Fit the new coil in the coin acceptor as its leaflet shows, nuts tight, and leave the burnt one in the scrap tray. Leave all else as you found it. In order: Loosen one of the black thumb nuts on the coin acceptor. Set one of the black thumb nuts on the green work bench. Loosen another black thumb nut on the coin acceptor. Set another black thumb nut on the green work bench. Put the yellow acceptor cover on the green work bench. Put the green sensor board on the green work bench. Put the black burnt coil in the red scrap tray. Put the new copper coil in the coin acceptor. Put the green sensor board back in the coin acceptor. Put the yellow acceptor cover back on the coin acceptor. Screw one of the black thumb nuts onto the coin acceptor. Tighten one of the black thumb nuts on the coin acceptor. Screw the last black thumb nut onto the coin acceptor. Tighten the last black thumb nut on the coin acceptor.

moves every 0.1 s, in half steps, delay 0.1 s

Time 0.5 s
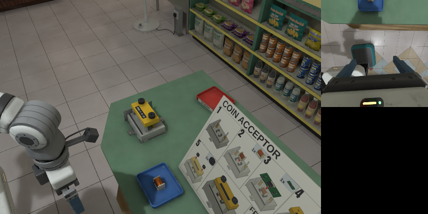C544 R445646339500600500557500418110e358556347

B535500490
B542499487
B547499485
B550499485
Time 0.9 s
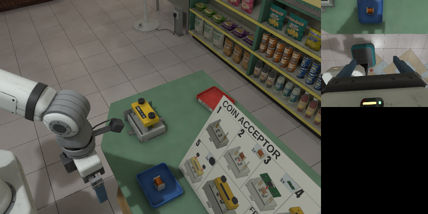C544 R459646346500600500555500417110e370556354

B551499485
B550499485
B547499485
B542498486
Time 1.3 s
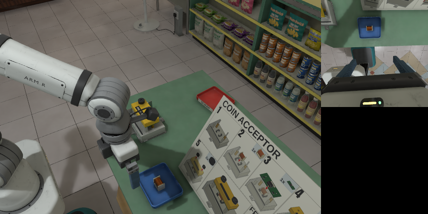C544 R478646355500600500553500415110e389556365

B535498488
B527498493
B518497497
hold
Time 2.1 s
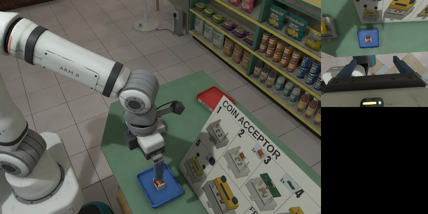C544 R490646359500600500550500413110e404556374

R499508541500530500460
R499512551500536500460
R499514554500536500500
R499514554500538500460
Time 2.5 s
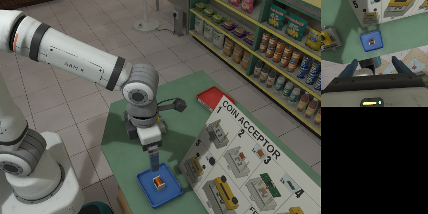C544 R490648368500600500530500405096e404556375

R500512556502538499460
R500512553502538499460
R499512554500538500464
R499514554501538502500
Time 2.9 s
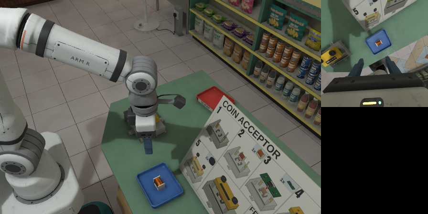C544 R489651379500600499502499400060e404556376

R499514554503538500500
R500512553502538499500
R500510556502538499500
R500512556500538500500
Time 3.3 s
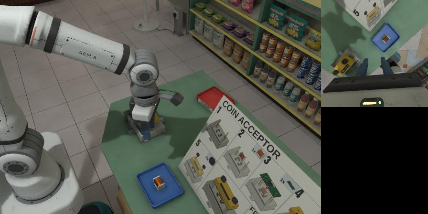C544 R489654391500600500473500404038e406556377

R500514553500538500500
R500514553502538499500
R500512556502538499500
R500512558501538502500
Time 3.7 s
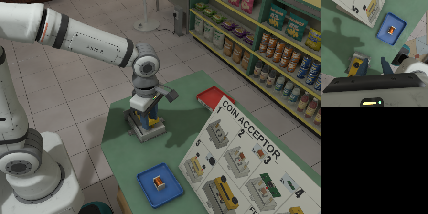C544 R489657403500600500447500415038e409556379

R499516561501536502500
R499518561502536499500
R498520560502538499500
R499522554500538500500
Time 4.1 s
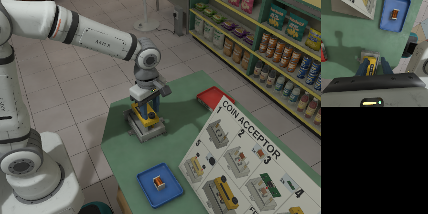C544 R489660416500600500425500434038e414557383

R500524546500538500500
R500524536502538499500
R500526526502538499500
R499526518501538502500
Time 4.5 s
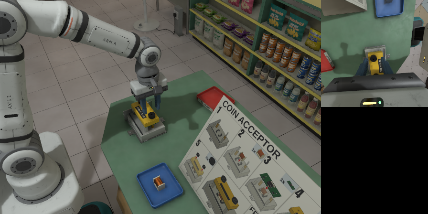C544 R488667426500600500408500461038e419559388

R501526512501534502500
R501516504502520499500
hold
hold
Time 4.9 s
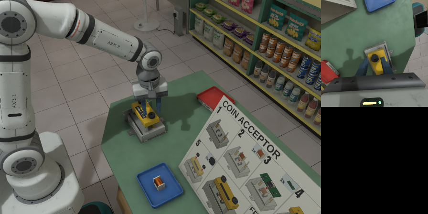C544 R489670428500600500403500477038e422560390

R500498500500500500500
hold
R500502500
R498512501500498500500
R498524501500498500495
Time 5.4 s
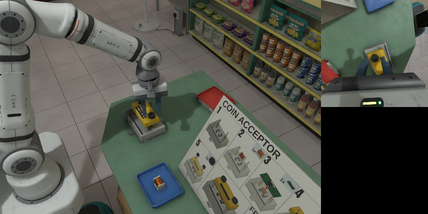C544 R488671428500600500403500477038e422560390

R500528503
R498524501
R500512500
R500504500
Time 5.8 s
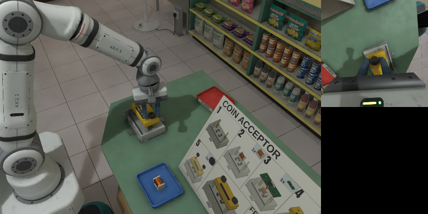C544 R488676428500600500403500476033e424561391

R500500500
hold
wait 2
R500500500500456500486
R500500500500410500500
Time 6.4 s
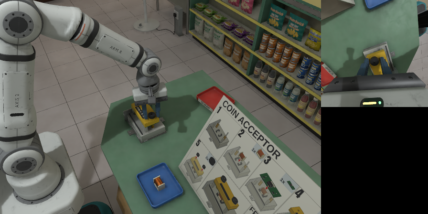C544 R488676428500600500403500476033e424561391

R500500500498396501500
R500500500498396501500
R500500500500394500500
R500498500500394500500
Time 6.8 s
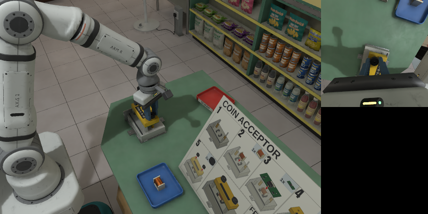C544 R488676428500600500451500413024e424561391

R500498500500394500493
R501498502500394500504
R501498502500396500500
R501498502500396500500
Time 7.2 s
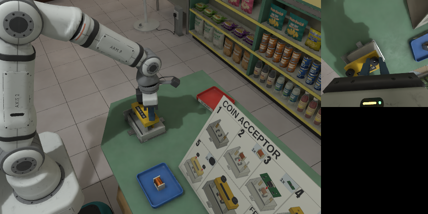C544 R488676428500600500519500402024e424561391

R501498502500394500500
R501498502500394500500
R501498502500394500500
R501498502500396500500
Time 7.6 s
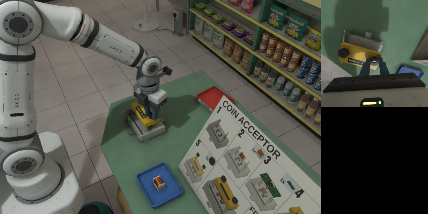C544 R488676428500600500583500445024e424561391

R500498503500396500500
R500498503500394500500
R500498503501394502500
R500498503501394502500
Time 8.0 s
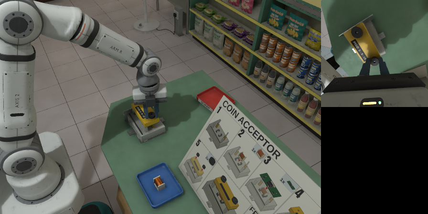C544 R488676428500600500598500521024e424561391

R500498503500394500500
R498498501500396500500
R498498501500396500500
R498498501501394502500
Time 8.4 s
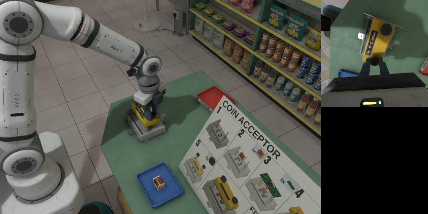C544 R488676428500600500554500584024e424561391

R498498501501394502500
R498498501500410500510
R498498501500486500507
R498498501500566500500
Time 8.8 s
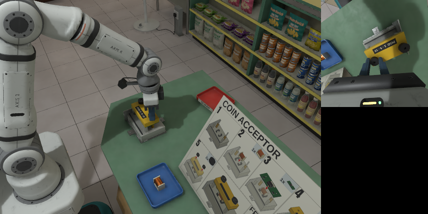C544 R488676428500600500482500598024e424561391

R500500500500604500500
R500500500500610500500
R500500500500610500500
R500500500500612500500
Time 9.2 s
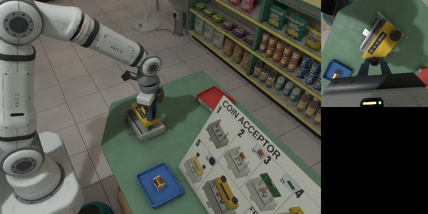C544 R488676428500600500544500590031e424561391

R500500500500612500500
R500500500500610500500
R500500500500610500500
R499500498500610500500
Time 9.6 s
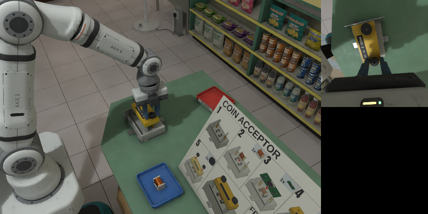C544 R488676428500600500596500528031e424561391

R499500498500610500500
R500498500500610500500
R500498500500612500500
R500500500500612500500
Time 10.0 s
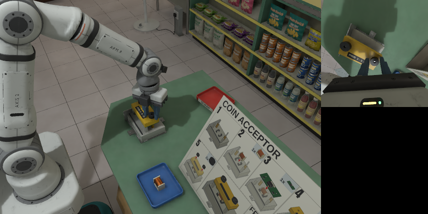C544 R488676428500600500585500448031e424561391

R500500500500610500500
R500500500500610500500
R500500500500610500500
R500500500500610500500
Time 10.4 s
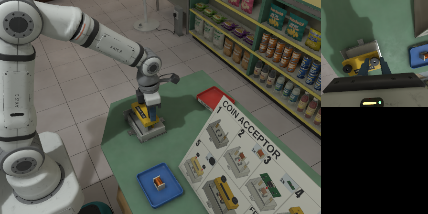C544 R488676428500600500518500402031e424561391

R500500500500610500500
R500500500500610500500
R500500500500610500500
R500498500500612500500
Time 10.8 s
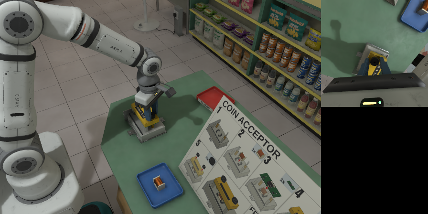C544 R488676428500600500439500421031e425561391

R500498500502612499500
R500500500502610499500
R500500500500610500500
R500500500500610500500
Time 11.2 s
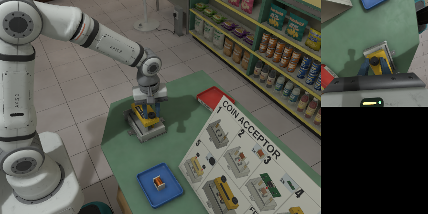C544 R488676428500600500400500492031e424561391

R500500500500610500500
R499500498500602500500
R500500500500564500500
R500498500500524500500
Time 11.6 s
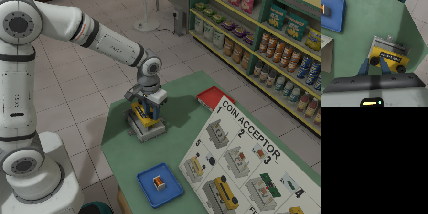C544 R488676428500600500430500571031e424561391

hold
R500500500
R500500500500490500488
R500500500500452500500
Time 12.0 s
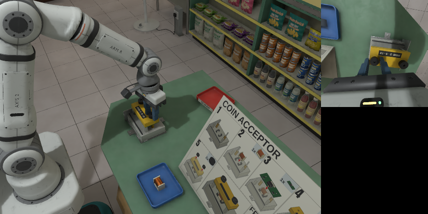C544 R488676428500600500433500574031e424561391

R500500500500412500500
R500500500500394500500
R500500500500390500500
R500500500500390500500
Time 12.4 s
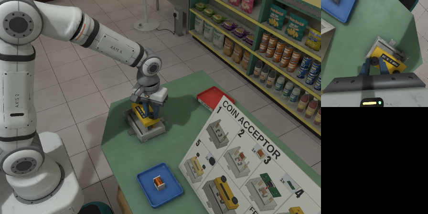C544 R488676428500600500404500528024e424561391

R500500500500390500493
R500500500500388500504
R500500500500388500500
R500500500500390500500
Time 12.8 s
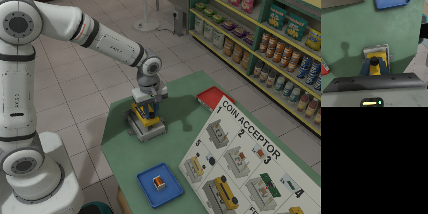C544 R488676428500600500415500448024e424561391

R500500500500390500500
R500500500500390500500
R500500500500390500500
R501500502500388500500
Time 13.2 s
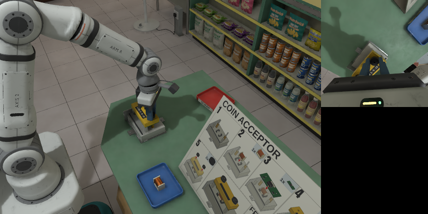C544 R488676428500600500481500402024e424561391

R501500502500388500500
R501500502500390500500
R501500502500390500500
R501500502500390500500
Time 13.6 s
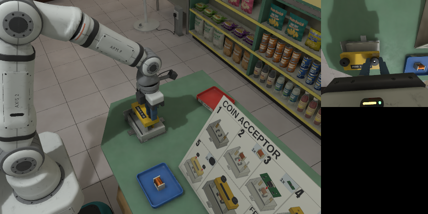C544 R488676428500600500568500427024e424561391

R501500502500390500500
R501500502500388500500
R501500502500388500500
R501500502500390500500
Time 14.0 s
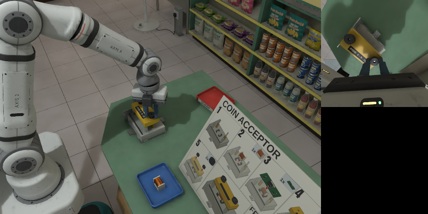C544 R488676428500600500600500502024e424561391

R500500503500390500500
R500500503500390500500
R498500501500390500500
R498500501500388500500
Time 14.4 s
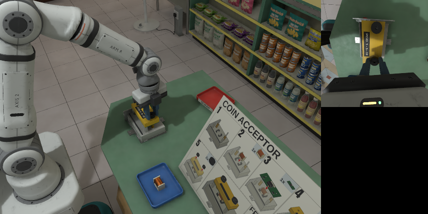C544 R488676428500600500566500575024e424561391

R498500501501388502500
R498500501501390502500
R498500501500406500510
R498500501500482500507
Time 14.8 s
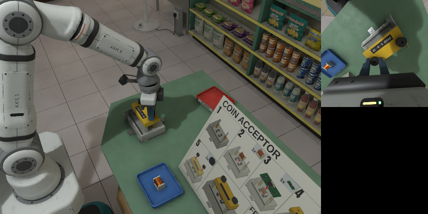C544 R488676428500600500499500600024e424561391

R500500500500564500500
R500500500500604500500
R500500500500610500500
R500500500500610500500
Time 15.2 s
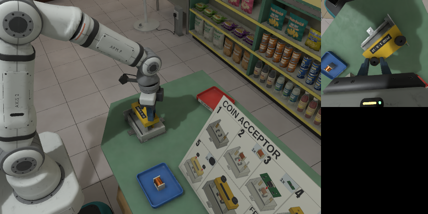C544 R488676428500600500524500597031e424561391

R500500500500610500500
R500500500500610500500
R500498500500612500500
R500498500500612500500
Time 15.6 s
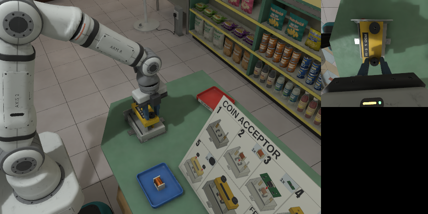C544 R488676428500600500588500547031e424561391

R500500500500610500500
R500500500500610500500
R500500500500610500500
R499500498500610500500
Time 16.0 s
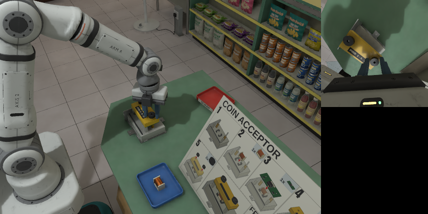C544 R488676428500600500594500466031e424561391

R499500498500610500500
R500500500500610500500
R500500500500610500500
R500500500500610500500
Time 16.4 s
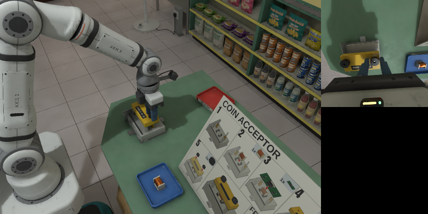C544 R488676428500600500538500408031e424561391

R500500500500610500500
R500500500500610500500
R500500500500610500500
R500498500502612499500
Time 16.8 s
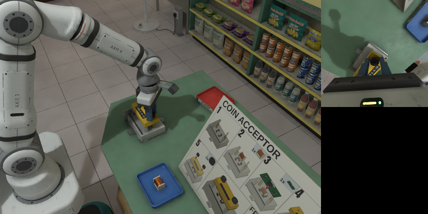C544 R488676428500600500448499414031e425561391

R500498500502612499500
R500500500500610500500
R500500500500602500500
R500500500500564500500
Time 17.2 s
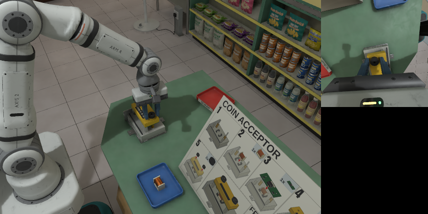C544 R488676428500600500404500471031e424561391

R499500498500522500500
R500500500
R500500500500500500500
hold
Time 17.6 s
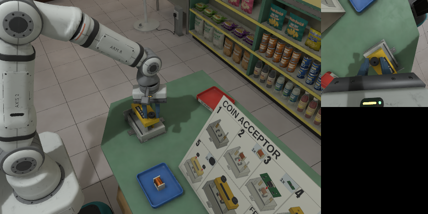C544 R488676428500600500400500499031e424561391

R500500500500492500488
R500498500500454500500
R500498500500412500500
R500500500500392500500
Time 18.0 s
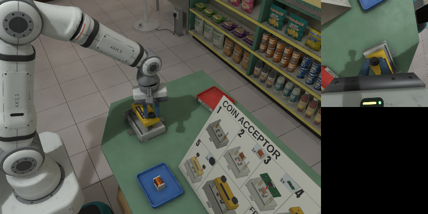C544 R488676428500600500406500466025e424561391

R500500500500390500500
R500500500500390500500
R500500500500390500493
R500500500500390500504
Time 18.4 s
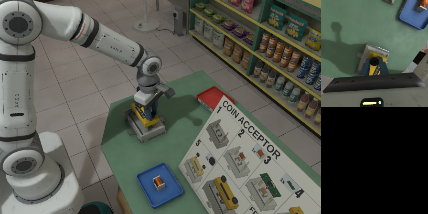C544 R488676428500600500462500408024e424561391

R500500500500390500500
R500500500500390500500
R500500500500388500500
R500500500500388500500
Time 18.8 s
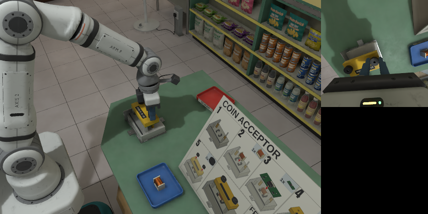C544 R488676428500600500533500406024e424561391

R500500500500390500500
R500500500500390500500
R500500500500390500500
R500500500500390500500
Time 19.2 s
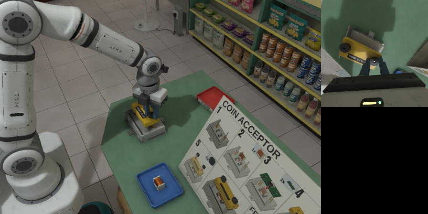C544 R488676428500600500592500461024e424561391

R500500500500390500500
R500500500500390500500
R500500500500390500500
R500500500500388500500
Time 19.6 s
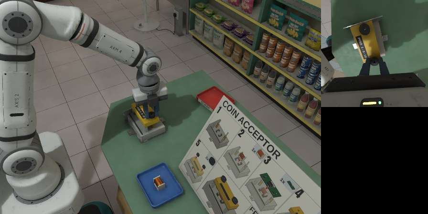C544 R488675428500600500586500551024e424561391

R500500500500388500500
R500500500500390500500
R500500500500390500500
R500500500500390500500
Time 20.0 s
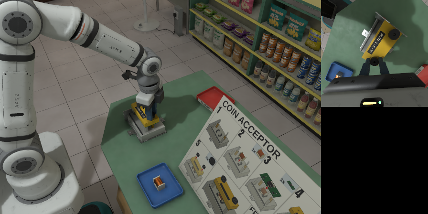C544 R488675428500600500530500595024e424561391

R500500500500404500510
R500500500500482500507
R500500500500566500500
R500500500500604500500
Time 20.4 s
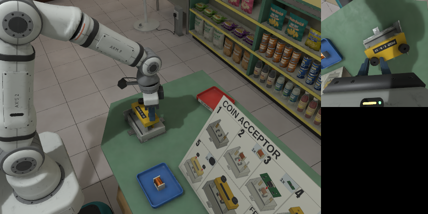C544 R488675428500600500494500600031e424561391

R500500500500610500500
R500500500500610500500
R500500500500610500500
R500498500500610500500
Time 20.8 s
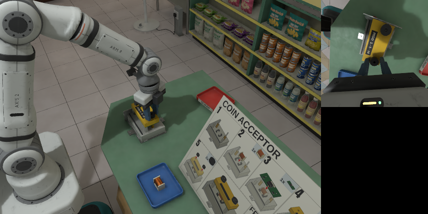C544 R488676428500600500570500572031e424561391

R500498500500610500500
R500500500500610500500
R500500500500610500500
R500500500500612500500
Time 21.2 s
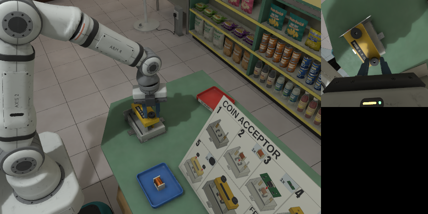C544 R489675428500600500600500497031e424561391

R500500500500612500500
R500500500500610500500
R500500500500610500500
R497500500501610502500
